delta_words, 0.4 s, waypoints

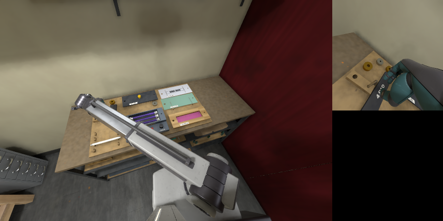R -513 676 522, 1 100 -1, -29 1 96, 21, tips 15 30 121, 24 68 123, 6 66 122, -9 31 78, -18 32 70. Base. Camera 1658, 0 80 60, 100 0 0

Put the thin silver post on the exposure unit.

R left 24 down 19 away 8 tipaway 0 open 1t500499500i500499500m500501500r500500499l500500501 B500500500
